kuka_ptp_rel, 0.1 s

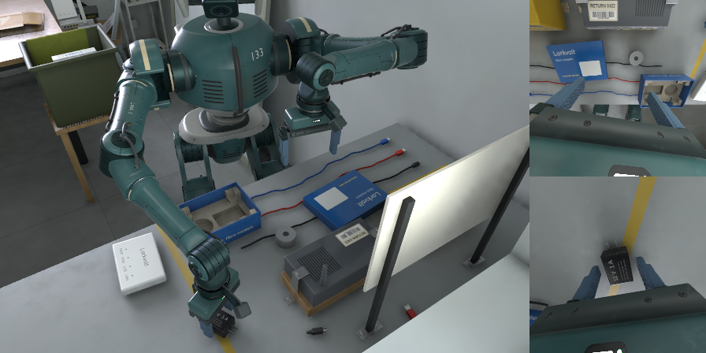R joints 89 18 -109 48 -78 75 -12, 614 -188 30, 0 0 -100, 65 -76 0, 64. L joints 110 32 -89 105 -70 96 -106, 406 96 251, 0 0 -100, 0 -100 0, 110. Torso joints 329. Base. Camera 1089 -226 855, -71 22 -67, 31 95 -1

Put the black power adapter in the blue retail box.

R: PTP_REL {A1 -0.02, A2 -0.01, A3 0.01, A4 -0.04, A5 -0.02, A6 0.00, A7 -0.26}
